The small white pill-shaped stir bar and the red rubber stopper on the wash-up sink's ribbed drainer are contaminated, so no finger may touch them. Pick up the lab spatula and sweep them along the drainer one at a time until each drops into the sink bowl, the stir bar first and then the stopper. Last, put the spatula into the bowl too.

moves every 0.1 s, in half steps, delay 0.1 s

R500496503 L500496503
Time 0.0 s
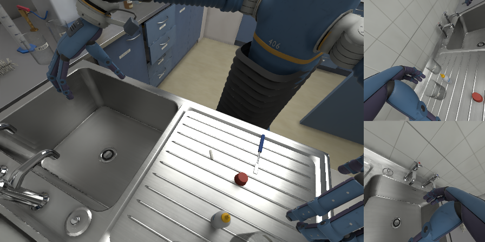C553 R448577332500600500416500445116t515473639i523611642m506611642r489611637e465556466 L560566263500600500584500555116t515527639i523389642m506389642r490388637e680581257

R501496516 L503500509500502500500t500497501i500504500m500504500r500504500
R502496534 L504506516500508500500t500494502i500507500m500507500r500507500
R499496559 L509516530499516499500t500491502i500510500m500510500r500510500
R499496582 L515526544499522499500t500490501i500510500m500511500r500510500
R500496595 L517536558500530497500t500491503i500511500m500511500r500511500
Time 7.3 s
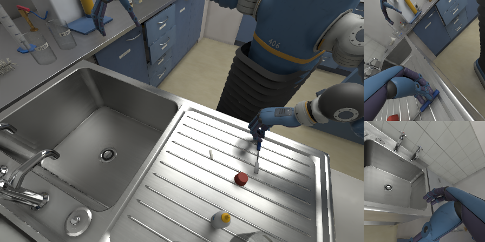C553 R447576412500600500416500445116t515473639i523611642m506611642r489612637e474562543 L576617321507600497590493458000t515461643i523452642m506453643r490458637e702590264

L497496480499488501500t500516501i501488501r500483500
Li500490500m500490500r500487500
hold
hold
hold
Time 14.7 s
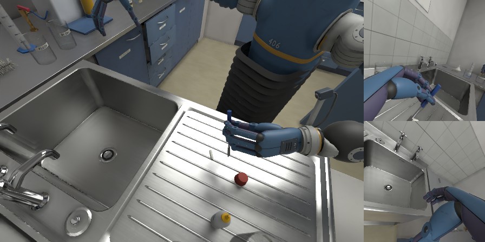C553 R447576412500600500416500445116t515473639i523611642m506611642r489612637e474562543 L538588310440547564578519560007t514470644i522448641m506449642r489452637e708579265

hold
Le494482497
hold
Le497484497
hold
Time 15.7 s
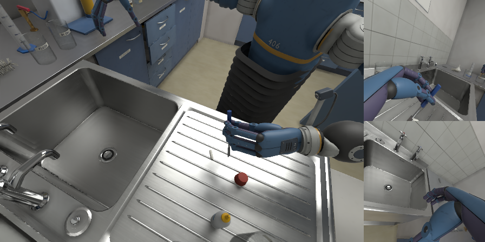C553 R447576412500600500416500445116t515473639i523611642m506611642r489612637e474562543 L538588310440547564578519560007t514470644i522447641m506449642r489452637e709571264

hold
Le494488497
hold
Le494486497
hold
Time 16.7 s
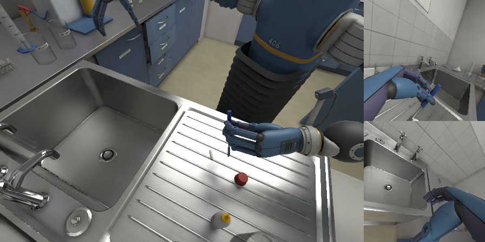C553 R447576412500600500416500445116t515473639i523611642m506611642r489612637e474562543 L538588310440547564578518560007t514470644i522447641m506449642r489452637e708564264

hold
hold
Lm499509495r501502499
hold
hold
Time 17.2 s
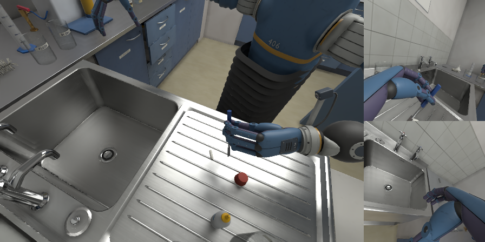C553 R447576412500600500416500445116t515473639i523611642m506611642r489612637e474562543 L538588310440547564578519560007t514470644i522448641m506449642r489452637e708562264

L496498496508494503500
L492500489518486507500
L489502486522482509500e494520497
L490502487522482509500
L490502487521482507500
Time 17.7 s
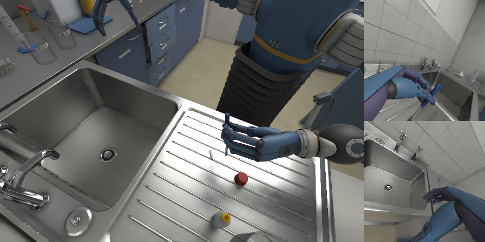C553 R447576412500600500416500445116t515473639i523611642m506611642r489612637e474562543 L536588308433538564572515568007t514471644i522447641m506449642r490453637e708565264

L493506487521482507500
L493506487522484509500
L495504489518486507500
L496502493511490506500
L499500499507494504500
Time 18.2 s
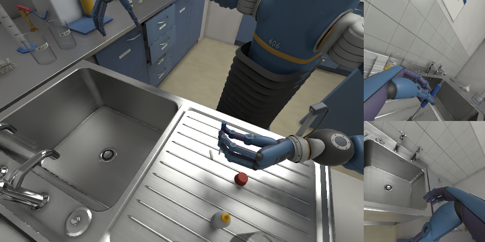C553 R447576412500600500416500445116t515473639i523611642m506611642r489612637e474562543 L534589304422522559562506579007t514471644i522447641m506449642r490453637e707571264

L500498500i499508497r500501500
hold
hold
L501498501
L501508501
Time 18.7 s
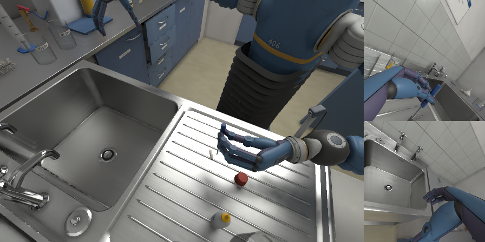C553 R447576412500600500416500445116t515473639i523611642m506611642r489612637e474562543 L533589303420518557558504581007t514470644i523447641m506449642r490453638e707572264

L501518501500502500500
L494518503e489524497
L484514504499502501500
L477508505
L473498507e463526491
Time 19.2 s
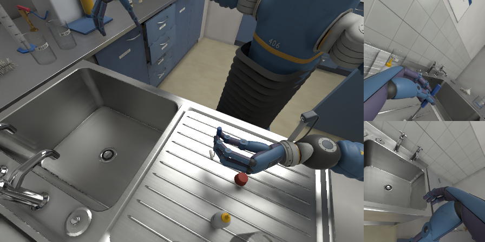C553 R447576412500600500416500445116t515473639i523611642m506611642r489612637e474562543 L531594303421518558560505580007t514470644i523447642m506449642r490453638e705576263

L472496508e463528491
L472496511e463528491
L472494511e462530492
L473496512e463532494
L477496511e468528495
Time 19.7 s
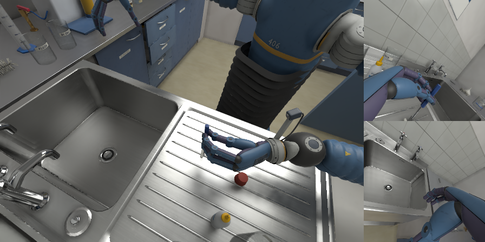C553 R447576412500600500416500445116t515473639i523611642m506611642r489612637e474562543 L523594305421518558560505580007t514470644i523447642m506449642r490453638e697582261

L483496511e475522497
L491498506
hold
hold
L501496501
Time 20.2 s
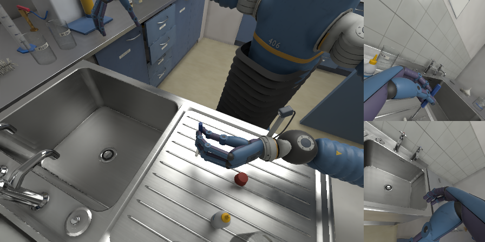C553 R447576412500600500416500445116t515473639i523611642m506611642r489612637e474562543 L520594306421518558560505580007t514470644i523447642m506449642r490453638e693586261

hold
hold
hold
hold
L494496503
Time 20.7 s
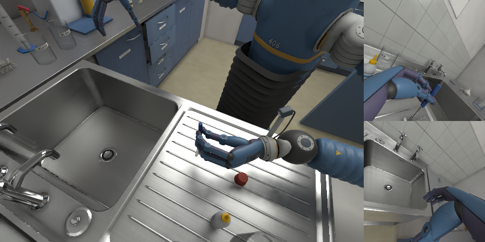C553 R447576413500600500416500445116t515473639i523611642m506611642r489612637e474562543 L520594306421518558560505580007t514470644i523447642m506449642r490453638e693586261

L486496505
L477496508e469526497
L474496511e466530497
L473496512
L474496514
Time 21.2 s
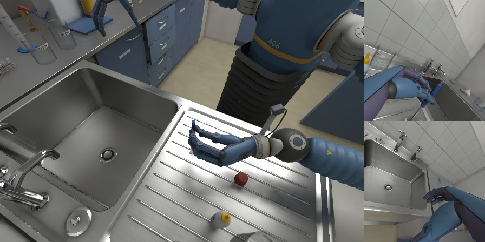C553 R447576412500600500416500445116t515473639i523611642m506611642r489612637e474562543 L514594308421518558560505580007t514470644i523447642m506449642r490453638e688590260

L474496517
L474498514
L474496514
L474496514
L474496517
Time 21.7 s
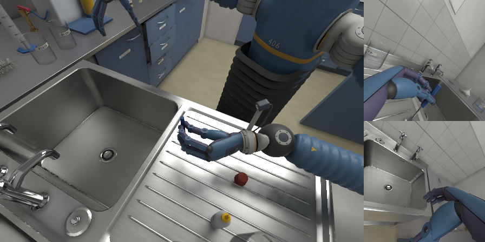C553 R447576413500600500416500445116t515473639i523611642m506611642r489612637e474562543 L508594311421518558560505580007t514470644i523447642m506449642r490453638e679593259

L473496515
L473496515
L474496514e463508499
L476496515e463506499
L474496514e463510499
